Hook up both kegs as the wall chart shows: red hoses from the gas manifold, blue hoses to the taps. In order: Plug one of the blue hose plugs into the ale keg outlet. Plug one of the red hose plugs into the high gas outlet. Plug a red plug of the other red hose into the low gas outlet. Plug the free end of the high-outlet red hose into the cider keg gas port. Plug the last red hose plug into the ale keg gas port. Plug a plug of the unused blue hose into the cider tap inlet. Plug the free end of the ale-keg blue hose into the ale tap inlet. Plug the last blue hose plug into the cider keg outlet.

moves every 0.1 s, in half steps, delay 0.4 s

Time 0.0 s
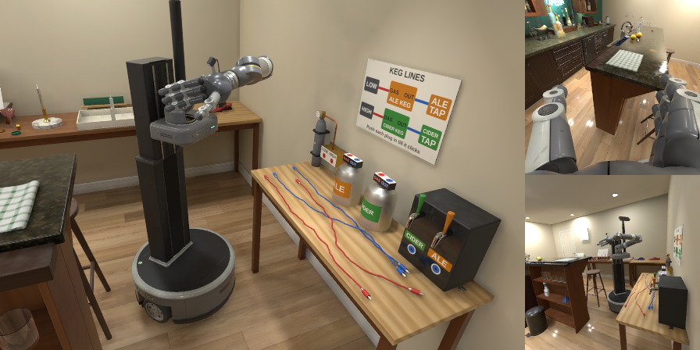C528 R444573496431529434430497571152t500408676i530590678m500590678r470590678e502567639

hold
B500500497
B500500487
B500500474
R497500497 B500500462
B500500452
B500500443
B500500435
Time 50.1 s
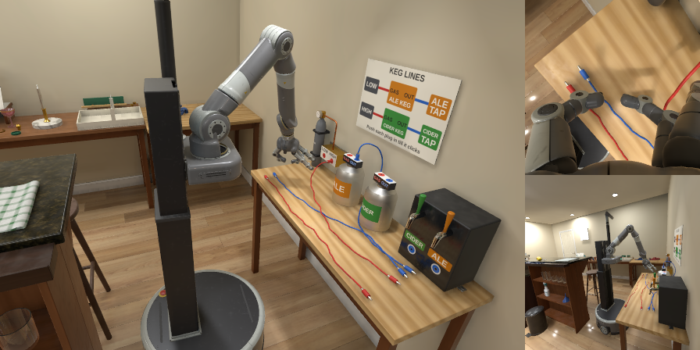C528 R543684636512593535596498472025t500475658i530625657m500523660r470625657e516532570

R459510498504466499500
R461512499502466499500
R465514502502466499500
R474518503504470499500
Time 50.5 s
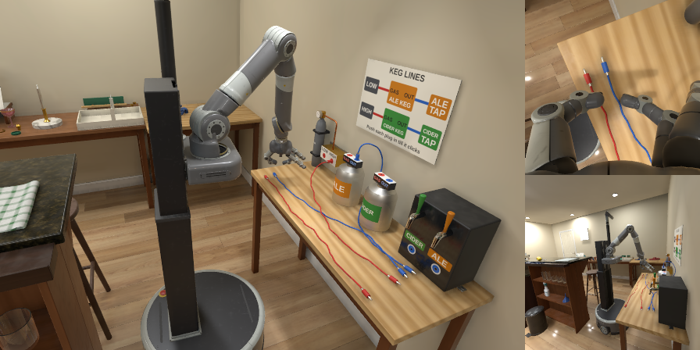C528 R531686635503592540600497500025t500475658i530625657m500523660r470625657e519532568

R477524502504474499500
R484524502502482499500
R490524502500488500500
R494520500
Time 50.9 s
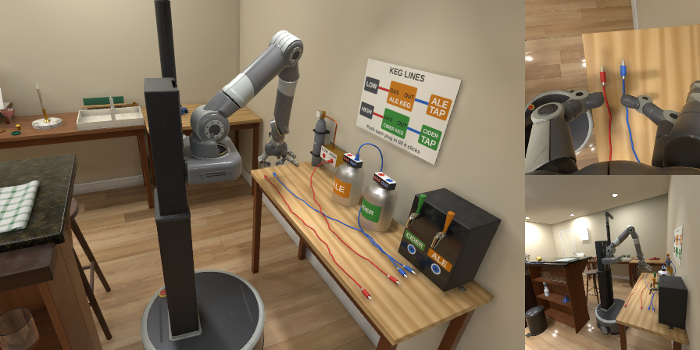C528 R523688636494591541596495526025t500475658i530625657m500523660r470625657e524536564

R497514499e498508513
Re497502510
R500502500
R502500499
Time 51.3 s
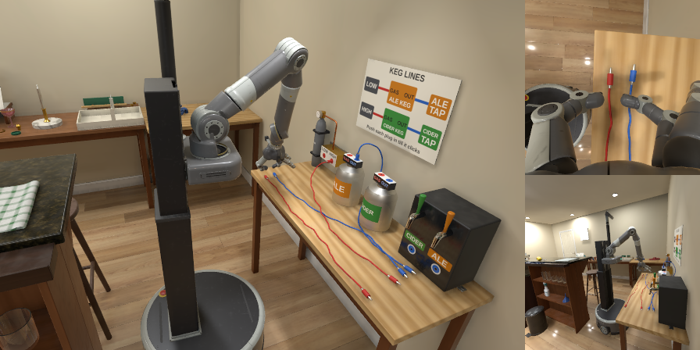C528 R520693636489591541592494538025t500475658i530625657m500523660r470625657e529542564

hold
R501500502e497500503
R498508505e493504517
R496520512e491510533
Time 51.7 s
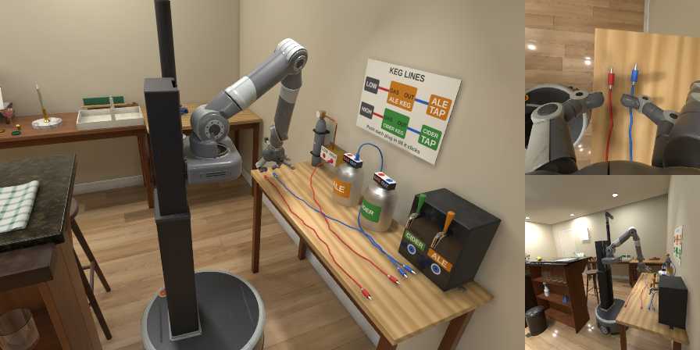C528 R519695636489591541592494538025t500475658i530625657m500523660r470625657e529543566

R493536522501502502500e485522554
R491548529e481532566
R492550526e481536564
R494546519e484534555
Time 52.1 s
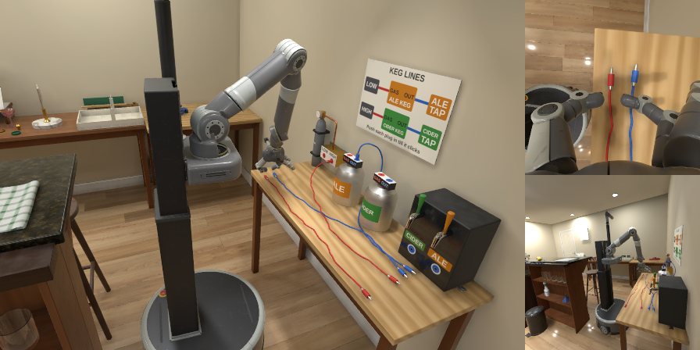C528 R519696636489591541592494538025t500475658i530625657m500523660r470625657e529543567

R497538510e489528540
R499530504e493522528
R498518501e494514519
R500508500502502499500e495506510
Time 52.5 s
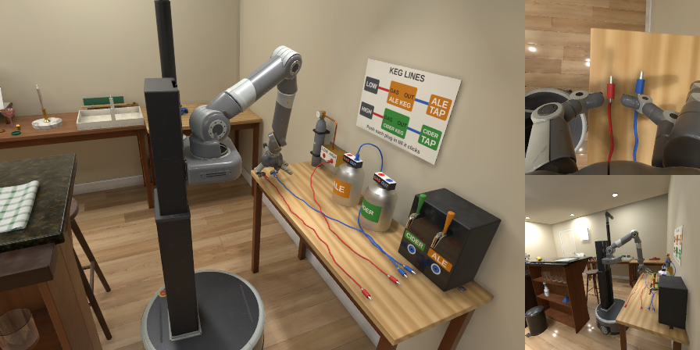C528 R517706642488590541593495537025t500475658i530625657m500523660r470625657e526550579

hold
hold
Rm500499500r500499501
Rt500504501m500495500
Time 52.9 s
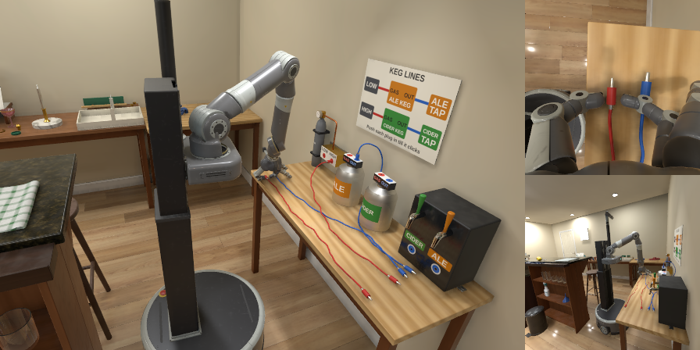C528 R517712643489590541593495537025t500475657i530625657m500523660r470625656e525555585

hold
Rm500495500
Rt500503501m500495500
Rm500495500
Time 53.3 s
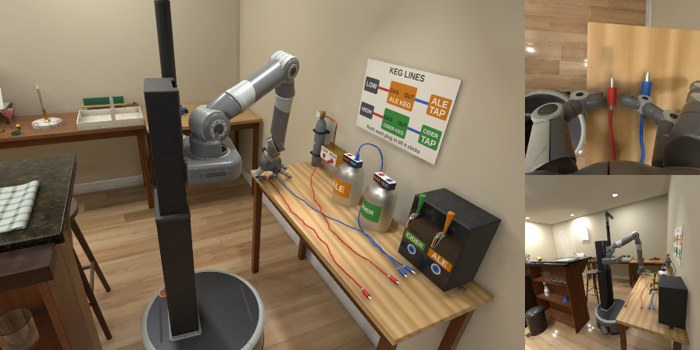C528 R517712643489590542593494537024t500475657i530625657m500523660r470625656e525555586

Rt500503501m500495500
Rt500503501m500495500
Rt500503498i500499501m500493496r500498502
Rt500511493i500494505m500480487r500493506
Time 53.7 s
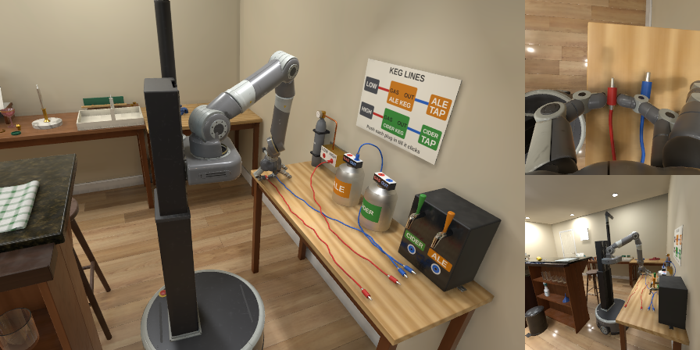C528 R517712643489590542593494537015t500479657i530625657m500517660r470625656e525555586

Rt500518488i500493506m500470477
Rt500520488i500493506m500469476r500493506
Rt500522487i500492506m500467475r500493506
Ri500492506r500492506
Ri500492506
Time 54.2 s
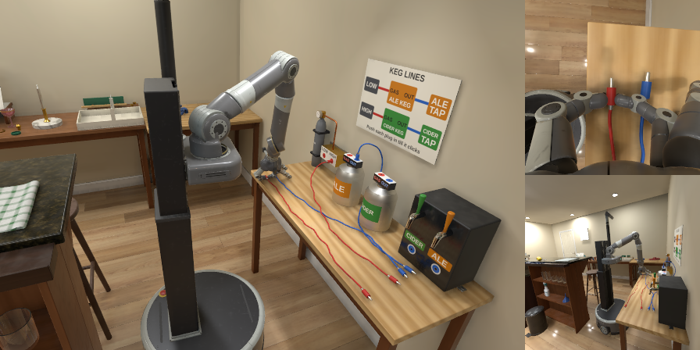C528 R517712643489590542593494537009t500481657i530623658m500513659r470625657e525555586

Ri500497502r500499501
Ri500515488r500506495
Ri500514488m500466474
Ri500513489r500508492
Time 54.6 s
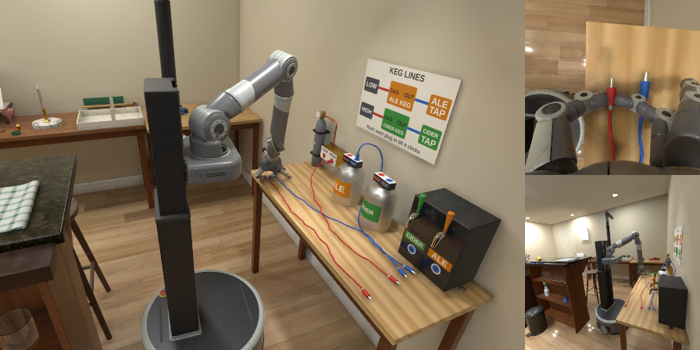C528 R517712644490590542593493536008t500481657i530615665m500513660r470623659e524555587

Rr500502498
Rr500499501
Rr500497503
hold
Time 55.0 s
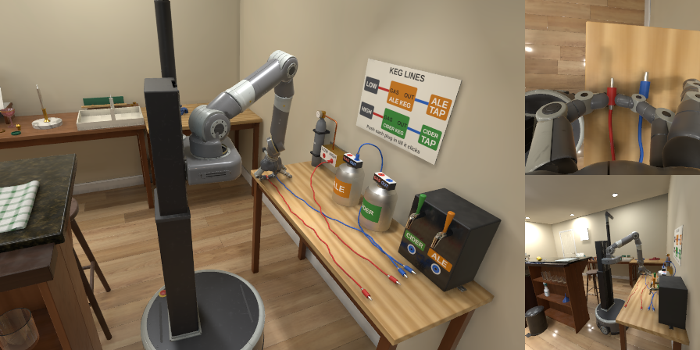C528 R517712644490590542593494537008t500482657i530621660m500513660r470626656e524555587

hold
hold
R497500499
R497496499
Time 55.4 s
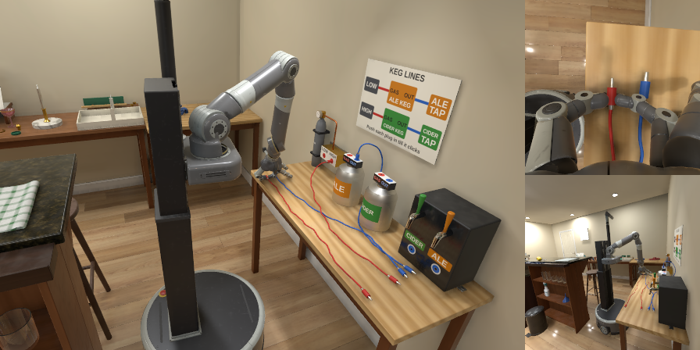C528 R517712644489590542593494537008t500482657i530626656m500513660r470627655e525555586

R500482500
R502468499
R506460500499504498500
R511458502499510498500
R517458507499516496500
R525464506497522497500
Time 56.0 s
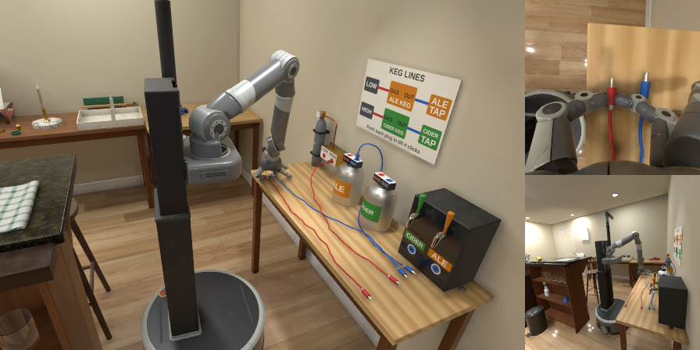C528 R517712643489590542593494537008t500482657i530626656m500513660r470626656e525554585

R532474507496528495500
R539482509495532493500
R542486510495534493500
R542486510497536492500
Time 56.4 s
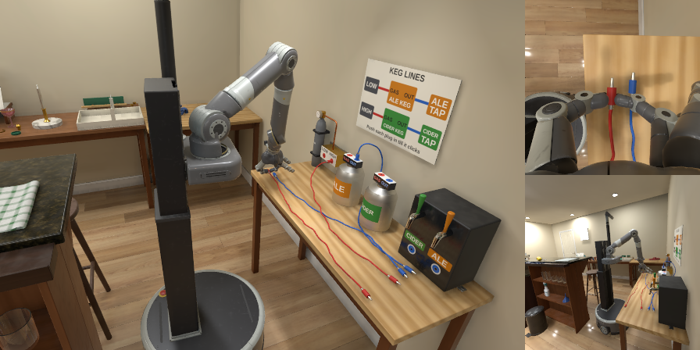C528 R520702644494591542595493530008t500482657i530626656m500513660r470626656e521546582

R544486510497536491500
R542486510495536491500
R542484510495536491500
R542484510495536491500
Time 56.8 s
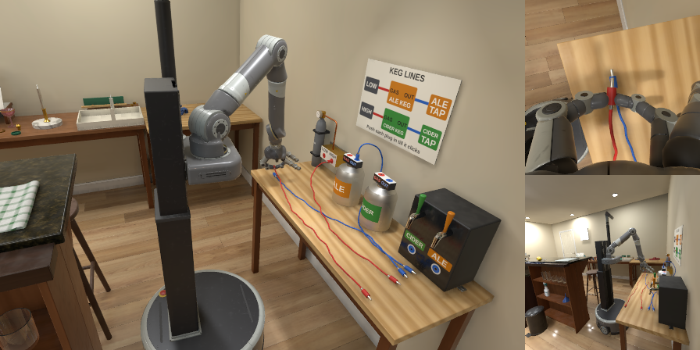C528 R527697645505592540599490510008t500482657i530626656m500513660r470626656e511541587

R540486511497534491500
R540486511497534491500
R545486512495536491500
R544488510495536491500
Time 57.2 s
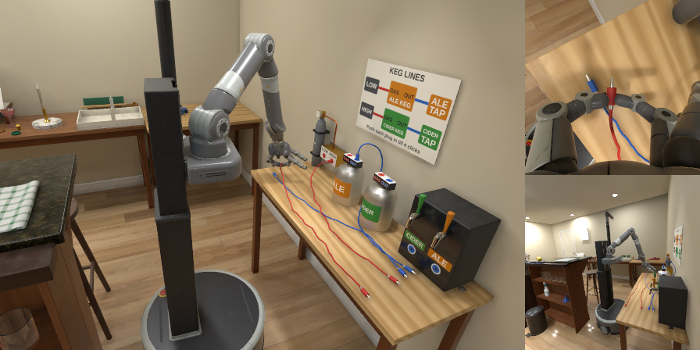C528 R538694648521592533597485480008t500482657i530626656m500513660r470626656e499539595

R542488510495536491500
R542486510495536491500
R542486510495536491500
R542488510495536491500e465538532
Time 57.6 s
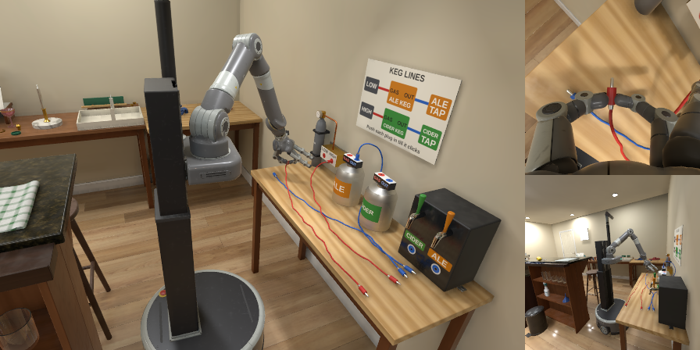C528 R548691650534591523587479455008t500482657i530626656m500513660r470626656e487541603

R542486510495534491500
R544486510495534491500
R542490510495532491500
R543492512495528493500
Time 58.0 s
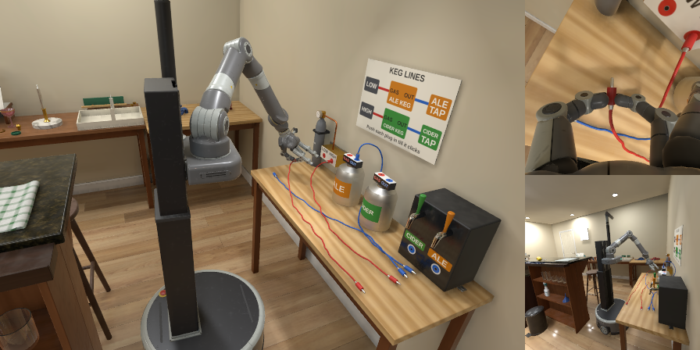C528 R556688651542590511573474436008t500482657i530626656m500513660r470626656e477548611

R541496515498522494500
R543500514499516496500
R536506512499510498500
R531506510499504498500
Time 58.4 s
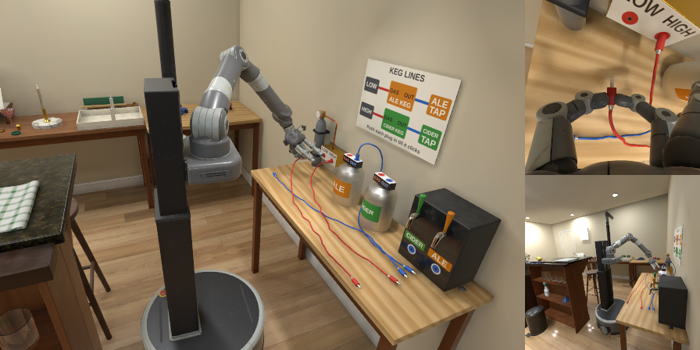C528 R567685654548587494549467419008t500482657i530626656m500513660r470626656e474557617

R522504507
R515502505
hold
hold
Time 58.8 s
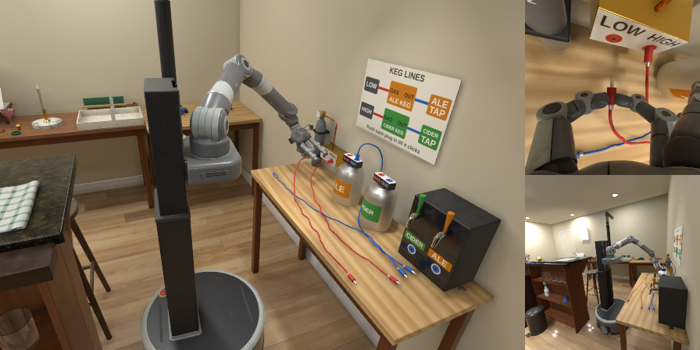C528 R575685656549586486538465414008t500482657i530626656m500513660r470626656e478566620

hold
hold
R503500501
R505500502
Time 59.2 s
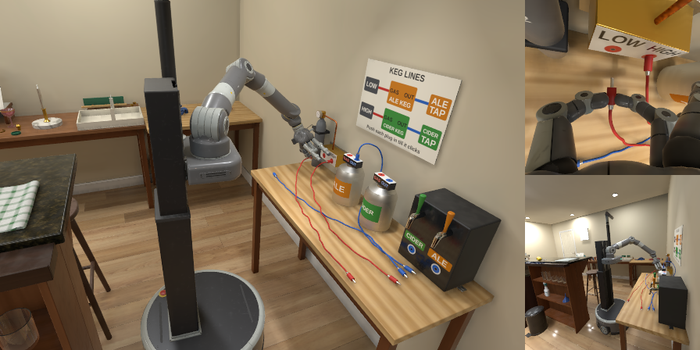C528 R579686658549586486537465414008t500482657i530626656m500513660r470626656e480569620

R508500504
R510500503
R510500503
R510500505
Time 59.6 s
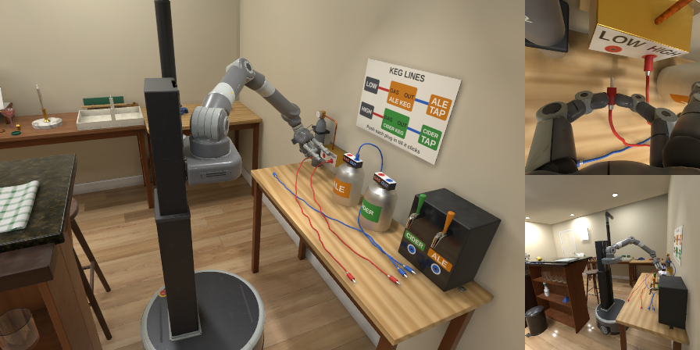C528 R579686658549586486537465414008t500482657i530626656m500513660r470626656e480569620

R510498505
R511500502
R511500502
R510500505
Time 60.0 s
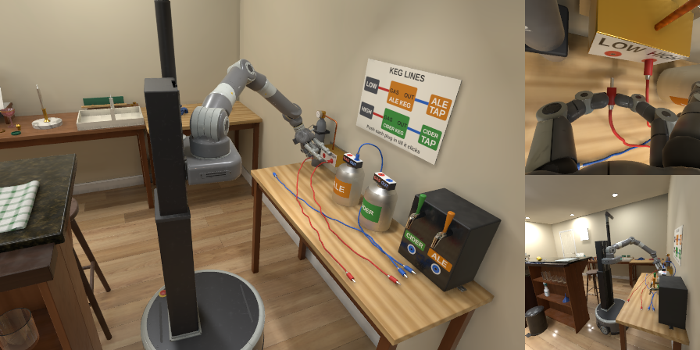C528 R581686659549586486537465414008t500482657i530626656m500513660r470626656e482570620

R508500505
R510500505
R510500505
R510500503
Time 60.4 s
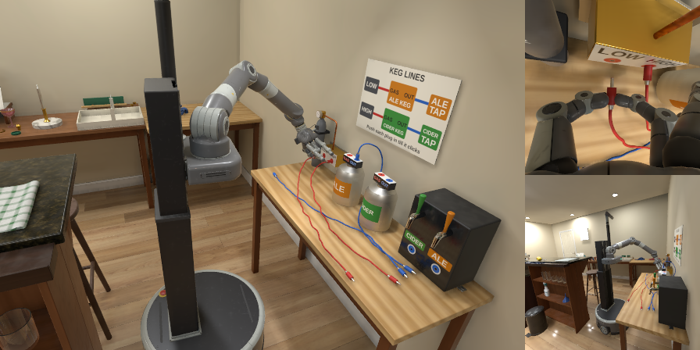C528 R583686660549586486537465414008t500482657i530626656m500513660r470626656e484572620

R510500503
R510498505
R510500505
R510500505
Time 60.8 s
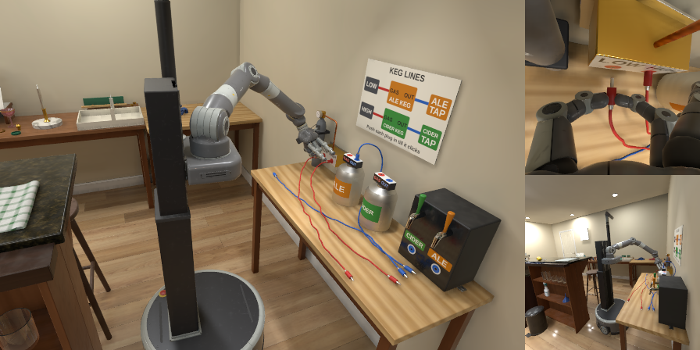C528 R586686661549586486537465414008t500482657i530626656m500513660r470626656e486573620

R510500503
R510500503
R510500503
R508498504
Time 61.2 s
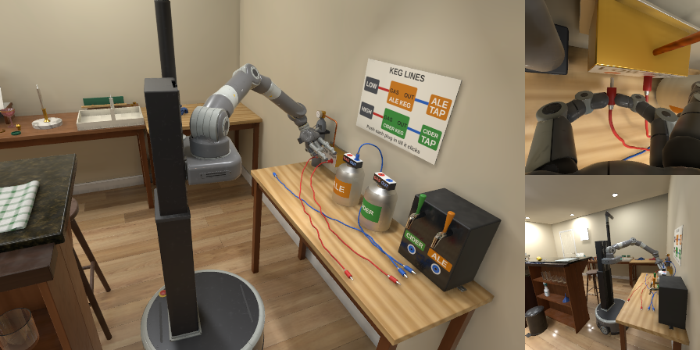C528 R588686662549586486537465414008t500482657i530626656m500513660r470626656e488575620

R508500504
R510500505
R510500505
R510498505
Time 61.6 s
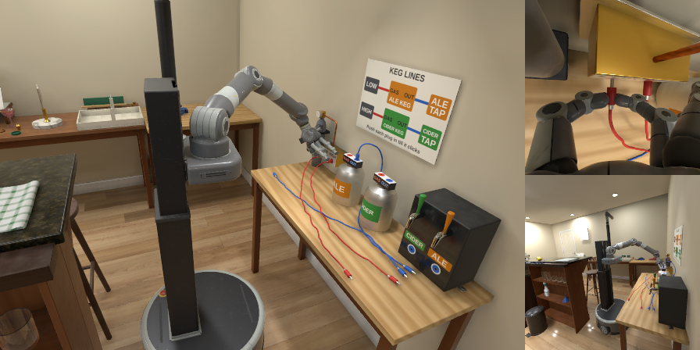C528 R590686663549586486537465414008t500482657i530626656m500513660r470626656e489576619

R507500502
hold
R505500502
hold
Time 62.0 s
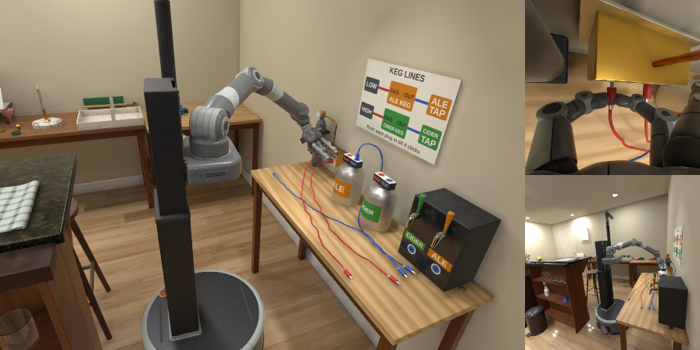C528 R591686663549586486537465414008t500482657i530626656m500513660r470626656e491578619

hold
R510498505
R515498505
R518498508
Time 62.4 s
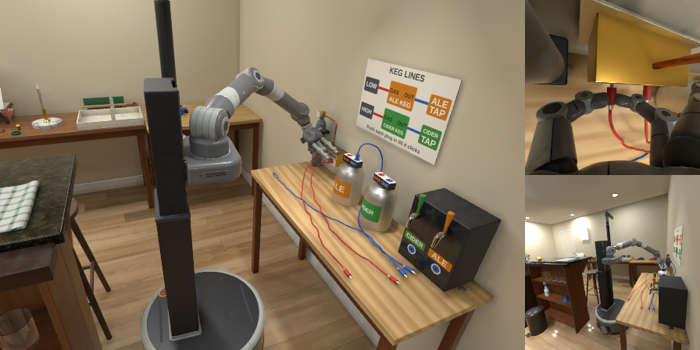C528 R592686663549586486537465414008t500482657i530626656m500513660r470626656e491578619

R520496510
R523496511
R520496510
R525494510
R528494513
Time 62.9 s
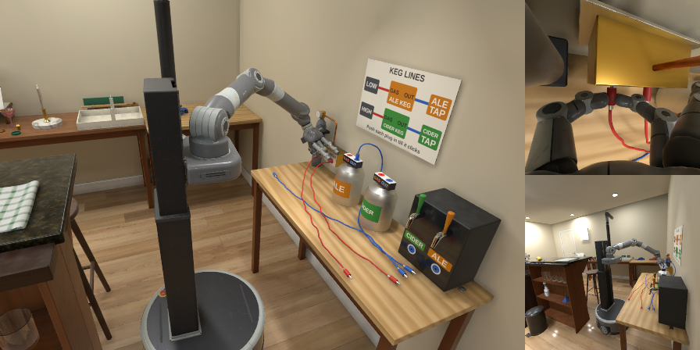C528 R592686664549586486537465414008t500482657i530626656m500513660r470626656e492579619

hold
R520494510
R510496505
R502496499
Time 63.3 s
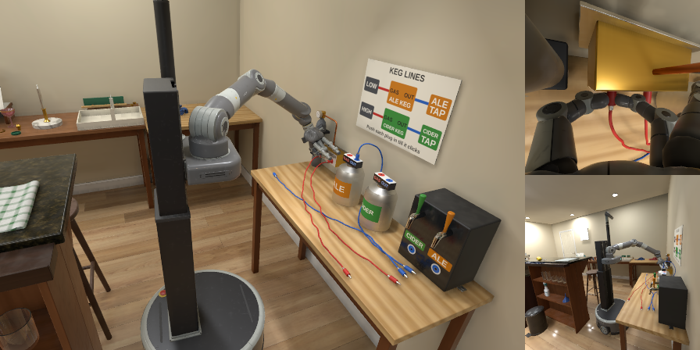C528 R593686664548586485537465414008t500482657i530626656m500513660r470626656e494580619

R500496500
hold
hold
R502498499t500511494m500481489
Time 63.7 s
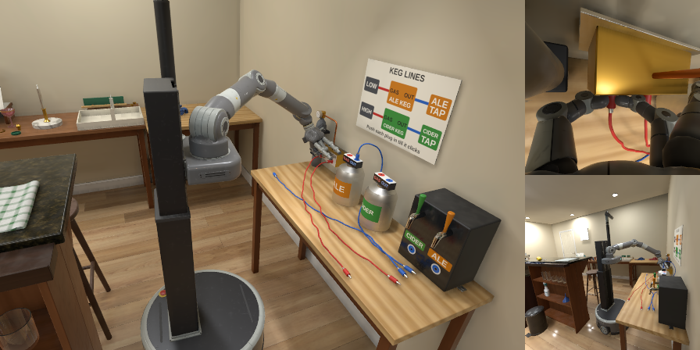C528 R594686665549586486537465414008t500482657i530626656m500513660r470626656e494581619

R500498500t500500499m500499500
Rt500498500m500501500
R500500500t500497500m500503500
Rt500496500m500503500
Rt500492500m500509499
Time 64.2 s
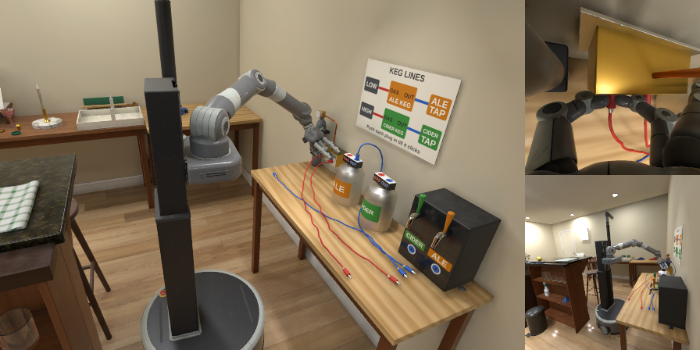C528 R594686665549586486537465414008t500482657i530626656m500513661r470626656e493580619

Rt500494500i500499501m500509499
Rt500497500m500506499r500499501
Rm500502500
hold
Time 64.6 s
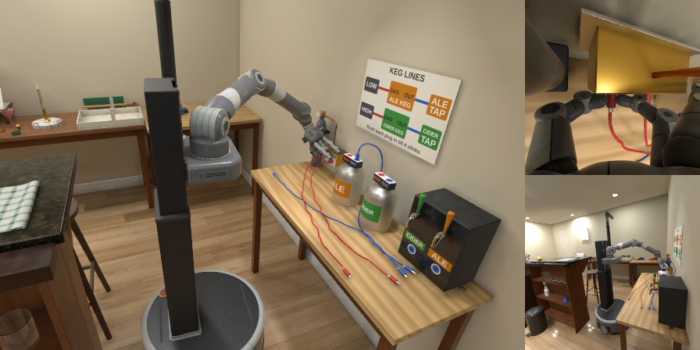C528 R594686665549586486537465414012t500480657i530626656m500515661r470626656e493580619

R497498499t500501501
R493494498
R482486498
R473480495
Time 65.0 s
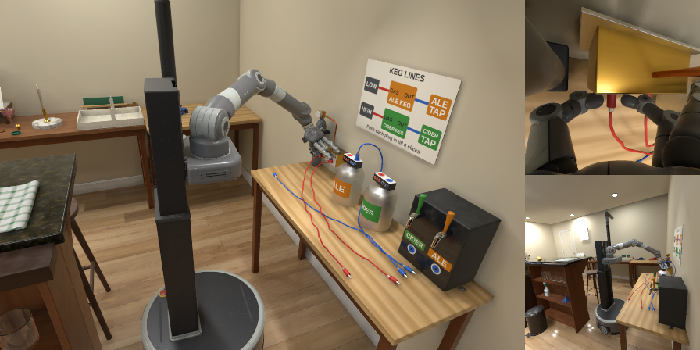C528 R594686665549586486537465414026t500474657i530625656m500524660r470625657e493580619

R462476484
R456476471502502499500
R454480455
R457486439502500499500
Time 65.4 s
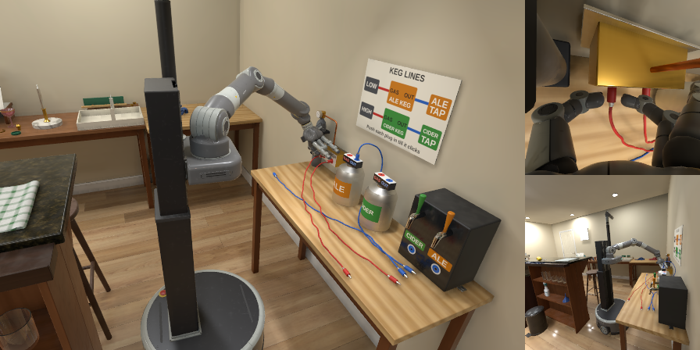C528 R591684664549586486537465414025t500475658i530625656m500524660r470625657e491577619

R465494421501498497500
R469502409501500497500
R471508402504500499500
R473510397504500499500
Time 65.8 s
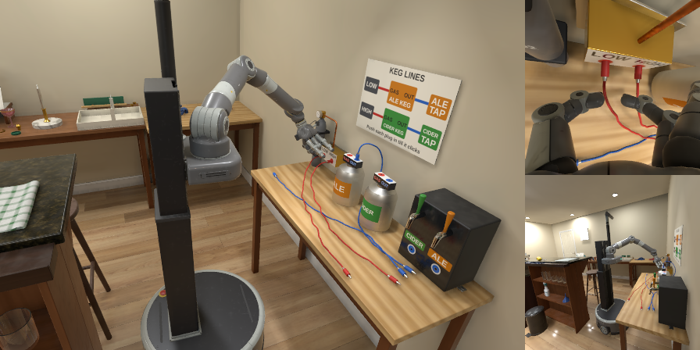C528 R582679657550586487536466413025t500475658i530625657m500524660r470625657e482566618

R473510395503500497500
R473508397503500497500
R474508399503498497500
R478510397
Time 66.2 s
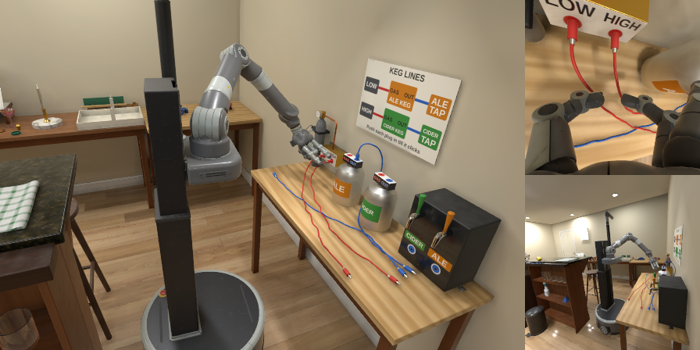C528 R575680639551585490537468413025t500475658i530625657m500524660r470625657e475554615

R488512396503500497500
R498512399503500497500
R508512397503500497500e544496486
R517512398505498496500e557500486
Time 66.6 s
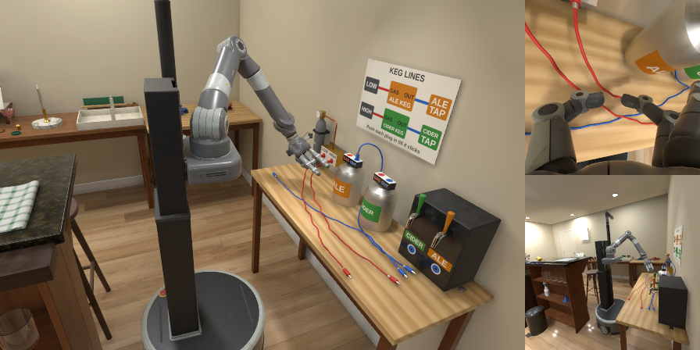C528 R570682616554584493537469412025t500475658i530625657m500524660r470625657e472546611

R523512398505498496500e572504481
R527512399505500496500e580506473
R529512398505500496500e585512469
R531512397505498496500e587516464
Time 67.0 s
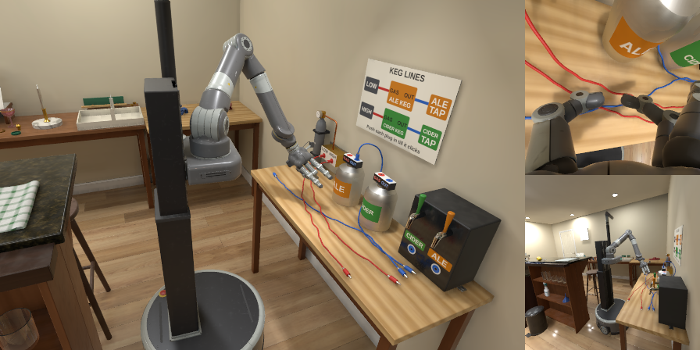C528 R569685591556583496537471412025t500475658i530625657m500524660r470625657e479543607

R531512397505498496500e589520459
R529512398505498496500e591522452
R529512398505500496500e589524447
R529512398505500496500e586528439
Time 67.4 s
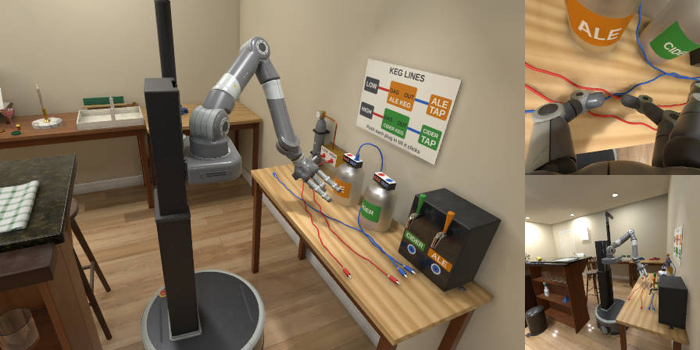C528 R575687568559581500537473411025t500475658i530625657m500524660r470625657e496545602

R529512398505498496500e584530432
R531512397505498496500e581530424
R531512397505498496500e575530418
R529512398505498496500e567530414
